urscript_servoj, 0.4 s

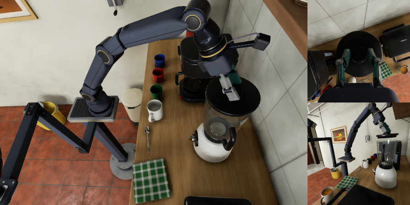R joints 14 34 -10 35 8 79 -3, 672 -179 423, 51 -16 -85, -30 -96 0, 50. Camera 511 -492 796, -13 58 -80, 99 5 -13
servoj([0.2452, 0.5905, -0.1755, 0.6150, 0.1343, 1.3836, -0.0498])
rq_move(123)

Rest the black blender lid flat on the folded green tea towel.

servoj([0.2838, 0.3879, -0.1990, 0.9462, 0.1251, 1.2552, -0.0835])
rq_move(148)
